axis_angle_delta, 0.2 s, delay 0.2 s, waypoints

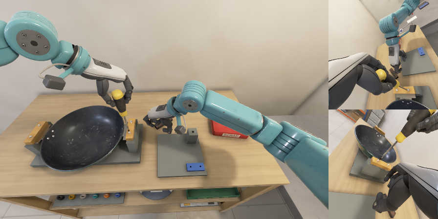R 459 3 142, 0 0 -100, 48 88 0, 23, tips 16 21 106, 17 73 108, 6 44 74. L 459 117 300, 1 1 -100, -49 87 0, 23, tips 16 -25 124, 24 -64 126, 6 -62 125. Base. Head -3 46. Camera 145 -4 575, 70 -4 -72, -5 -100 0

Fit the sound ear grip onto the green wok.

right position: 0.0 0.1 0.0; rotation: 0.88 0.15 0.45 0.4; thumb: 0.0 -0.1 0.1; index: 0.0 0.0 0.0; middle: 0.0 0.0 0.0
left position: 0.1 0.0 0.0; rotation: 0.00 0.00 1.00 45.8; gripper: 0.8; thumb: 0.3 -2.1 -0.6; index: -0.2 1.2 -0.4; middle: -0.1 0.8 -0.3
base: 0.0 -0.1 0.0
head: -0.6 -0.1
